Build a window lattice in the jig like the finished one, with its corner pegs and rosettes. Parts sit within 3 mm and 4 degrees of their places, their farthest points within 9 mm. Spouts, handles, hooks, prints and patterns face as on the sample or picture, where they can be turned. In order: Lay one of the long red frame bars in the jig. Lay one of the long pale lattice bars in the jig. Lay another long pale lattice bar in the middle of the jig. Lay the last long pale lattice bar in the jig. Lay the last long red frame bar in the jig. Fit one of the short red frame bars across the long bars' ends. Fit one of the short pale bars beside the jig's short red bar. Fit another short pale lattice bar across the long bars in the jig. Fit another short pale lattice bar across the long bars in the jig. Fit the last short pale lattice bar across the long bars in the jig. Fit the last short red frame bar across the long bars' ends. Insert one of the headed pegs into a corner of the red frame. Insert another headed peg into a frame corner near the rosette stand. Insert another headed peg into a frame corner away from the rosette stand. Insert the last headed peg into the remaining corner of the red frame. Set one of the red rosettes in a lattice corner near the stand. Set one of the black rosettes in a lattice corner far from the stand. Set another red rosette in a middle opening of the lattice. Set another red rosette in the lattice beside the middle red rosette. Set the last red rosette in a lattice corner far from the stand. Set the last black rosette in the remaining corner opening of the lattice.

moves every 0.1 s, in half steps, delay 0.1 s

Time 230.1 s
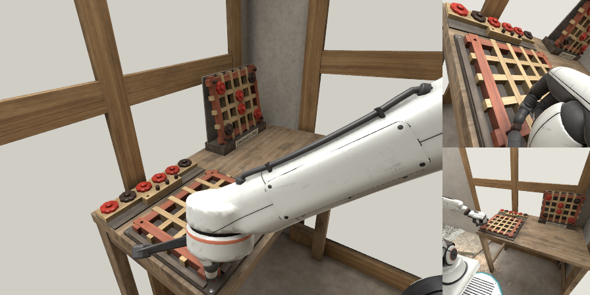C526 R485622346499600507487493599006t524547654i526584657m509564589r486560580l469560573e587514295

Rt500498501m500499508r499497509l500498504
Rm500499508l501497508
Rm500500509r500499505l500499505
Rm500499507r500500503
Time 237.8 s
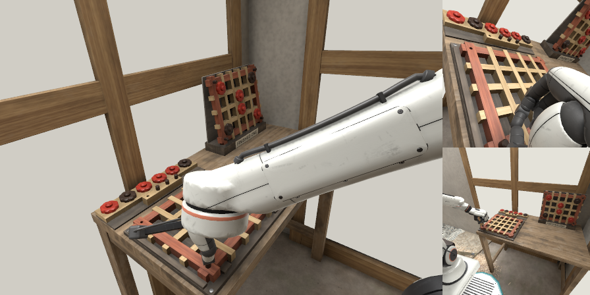C526 R481617355498600506487494599000t524553653i527579654m509560600r486558588l470556579e583514295

R446500591t500489501i498513502m500500503r500500503l501498504
R445500593t500497500m500500502r500500503
R444500595t500500499i499500500m500500501r500500503l500501502
R442500594t500501500r500500503
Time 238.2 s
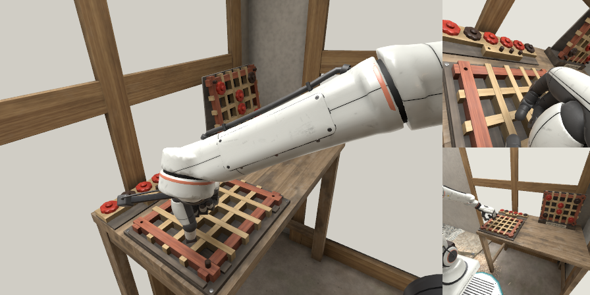C526 R469617375499600505487494599013t524543655i525591657m509561605r486557592l470554583e566514301

R442498594l500501502
R442498594502500504500t500501500
R445498593
R444498595
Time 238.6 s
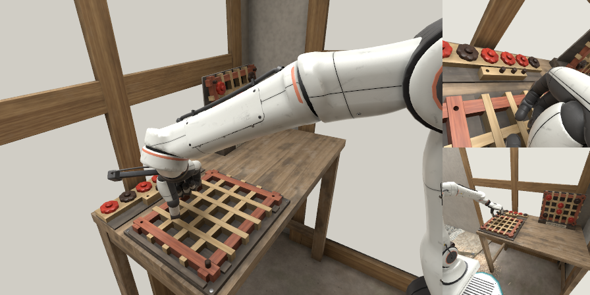C526 R458617394499600505487495599012t524543655i525591657m509562605r486557594l470555585e550519312

R444498595
R442498594502500501500
R446498589
R453500577
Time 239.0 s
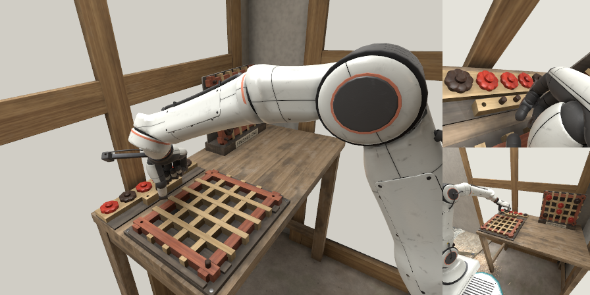C526 R446617414499600504487496599011t524543655i525591657m509562605r486557594l470555585e536528324

R467508555
R482518531
R492514512
hold
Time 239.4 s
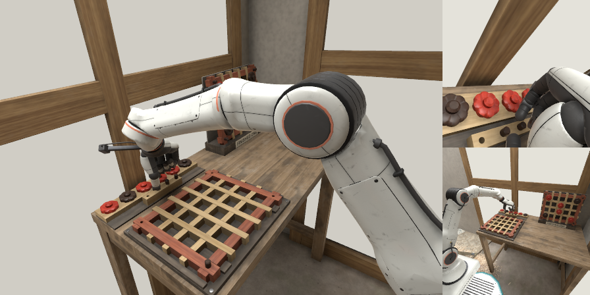C526 R440621425499600505487495599011t524544655i525591657m509562605r486557594l470555585e531534330

hold
hold
hold
hold
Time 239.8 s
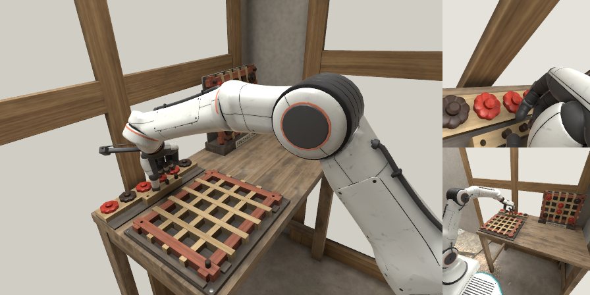C526 R439621425498600506487494599011t524544655i525591657m509562605r486557594l470555585e531533330

Rt500501500
R501496498
hold
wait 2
R500514500501502503500
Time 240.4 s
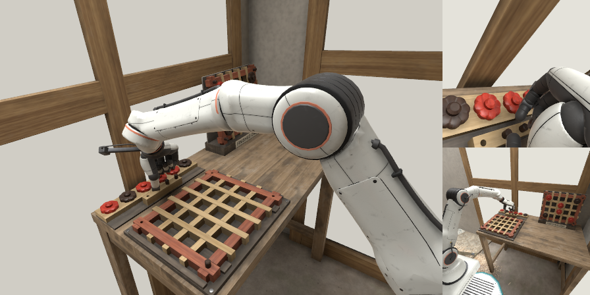C526 R439620425498600506487494599011t524544655i525591657m509562605r486557594l470555585e531533329

R500528500
R501532498
R501522498
R503512499
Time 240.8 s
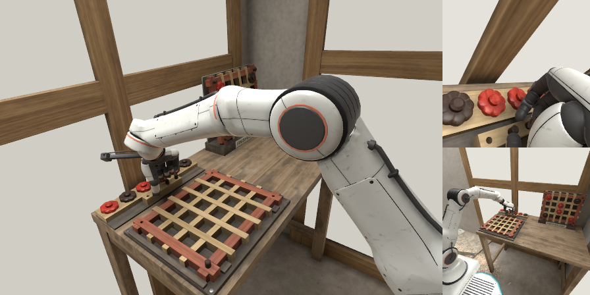C526 R439626425497600506488494599011t524544655i525591657m509562605r486557594l470555585e530534330

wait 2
Rt500502500i500498500
Rt500504500i500496500
R501498498
Rt500503500i500496500
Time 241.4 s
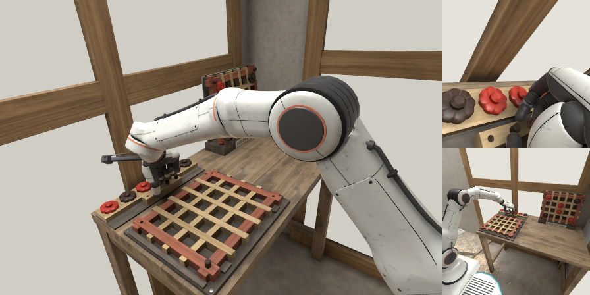C526 R439627425497600506488494599006t524547655i525588657m509562605r486557594l470555585e530534330

Rt500502500i500496500
Rt500502500i501496500
Rt500503500i501496500
Rt500503500i501496500
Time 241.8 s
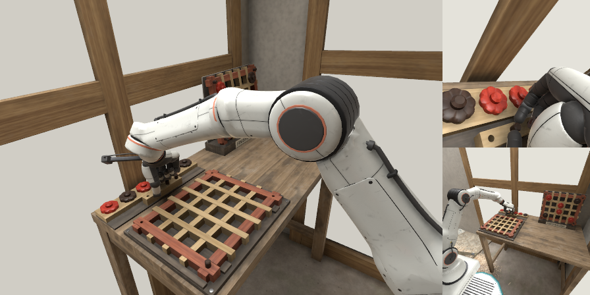C526 R439627425497600506488494599002t524550655i526584657m509562605r486557594l470555585e530534330

Rt500503500i500496500
Rt500499499i500499499
Rt500501498i500498497m500500498r500500498l500500498
Rt500503498i500496497m500500495r500500496l501500496
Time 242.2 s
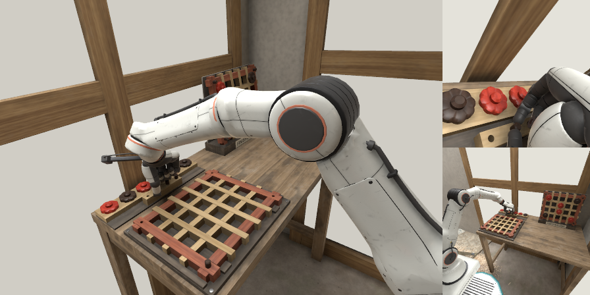C526 R439627425497600506488494599001t524550655i526583657m509562605r486557594l470555585e530534330

hold
R502488501m500500495r500500496l501501496
R502480501t501504499m500500496r499500496l501501496
R501474498m500500496r499500496
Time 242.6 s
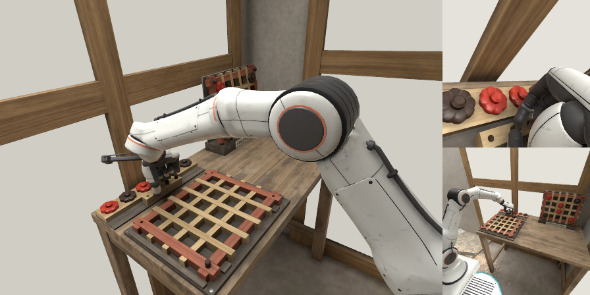C526 R439625425497600506488494599000t524551654i526582656m509562598r486557588l470556579e530534330

R501474498i501496499m500500496r500501496l500501497
R501468498m500500496r500501496l500501497
R502464494m500500496r500501496l500501497
R499464471m500500496r500501496l500501497
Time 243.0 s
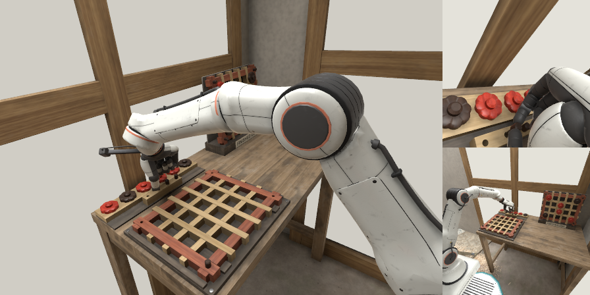C526 R439619425497600506488494599000t524551654i526581657m509562593r486558583l470558575e531533329

R499470442
R499484421m500501497r499502498l500501498
R498494406
R499498402
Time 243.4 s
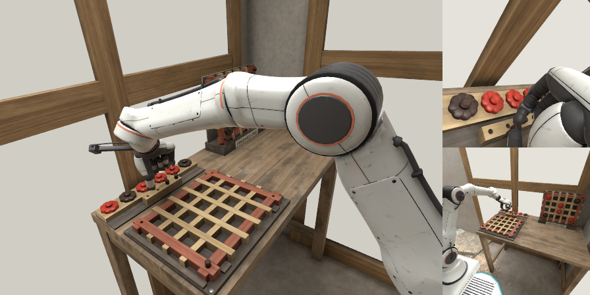C526 R438615411497600507489493599000t524551654i526581657m509562590r486559580l469559573e535527321

R498498404m500501499r500502499
R498500411
R497502422498498496500
R500510445
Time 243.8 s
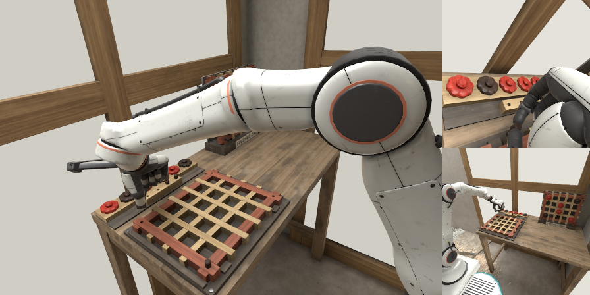C526 R437615389497600507488493599000t524551654i526581657m509564589r486561580l469559572e539523313

R501516469
R503512488
hold
hold
